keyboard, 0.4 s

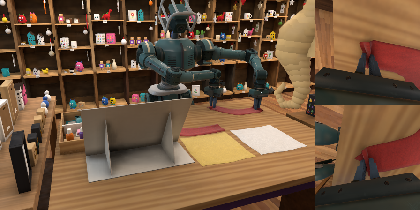R 354 546 1538, 0 100 -1, 79 0 -61, 12. L 624 545 1496, 0 100 -1, -95 0 -31, 11. Base. Camera 560, 0 33 94, 100 1 0

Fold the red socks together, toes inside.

R> a1 f1 w1 x6 L> w1 x6
